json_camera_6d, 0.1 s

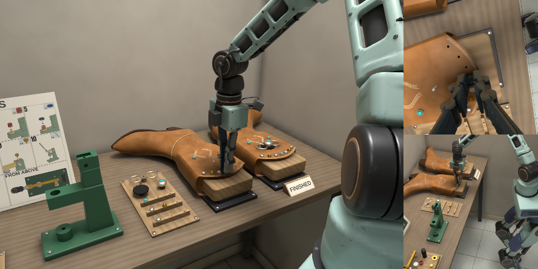R 67 81 882, 0 90 43, 49 38 -79, 11. Base. Camera 1345, 0 -91 -42
{"arm": {"position": [0.067, 0.081, 0.882], "rotation": [0.874, -0.205, 0.441, 0.487, 0.376, -0.789], "gripper": 0.011}, "base": [0.000, 0.000, 0.000]}

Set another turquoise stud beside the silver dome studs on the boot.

{"arm": {"position": [0.067, 0.084, 0.885], "rotation": [0.874, -0.204, 0.441, 0.486, 0.377, -0.789], "gripper": 0.000}, "base": [0.000, 0.000, 0.000]}
